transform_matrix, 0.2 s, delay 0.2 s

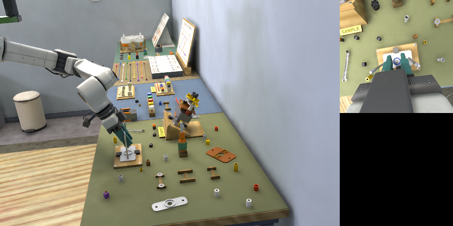R 803 -83 70, 45 -2 -89, -6 -100 0, 25. Base. Camera 810 -1100 608, 14 91 -40, 98 -17 -6
matrix: 0.889 -0.058 0.454 0.803 -0.053 -0.998 -0.023 -0.083 0.455 -0.004 -0.891 0.070; gripper: 0.025
base: 0.000 0.000 0.000

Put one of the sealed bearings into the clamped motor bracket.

matrix: 0.889 -0.058 0.455 0.802 -0.054 -0.998 -0.023 -0.082 0.455 -0.004 -0.890 0.062; gripper: 0.000
